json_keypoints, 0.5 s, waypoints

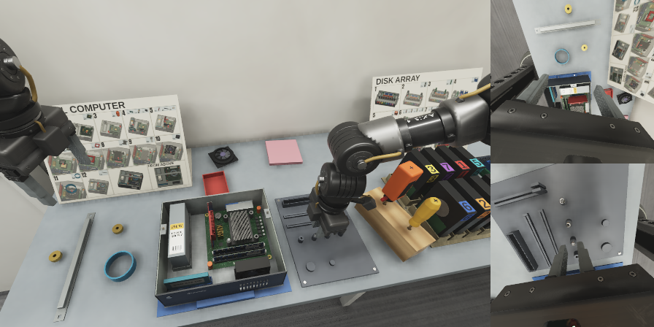R 432 -217 56, 0 0 -100, -99 -12 0, 20. L 430 311 306, 0 0 -100, 97 -23 0, 87. Base. Head -3 47. Camera 130 -4 648, 68 -4 -73, -5 -100 0
{"right": {"points": [431.9, -217.2, 176.1, 452.0, -214.3, 56.2, 412.4, -219.0, 56.0]}, "left": {"points": [429.7, 310.9, 426.4, 482.0, 298.5, 306.4, 377.5, 323.2, 306.3]}, "base": [0.0, 0.0, 0.000], "head": [-0.051, 0.819]}

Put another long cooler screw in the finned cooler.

{"right": {"points": [430.6, -216.1, 155.9, 450.6, -213.1, 36.0, 411.1, -217.9, 35.8]}, "left": {"points": [429.6, 310.9, 426.4, 481.9, 298.5, 306.4, 377.4, 323.2, 306.4]}, "base": [0.1, 0.0, 0.000], "head": [-0.049, 0.821]}
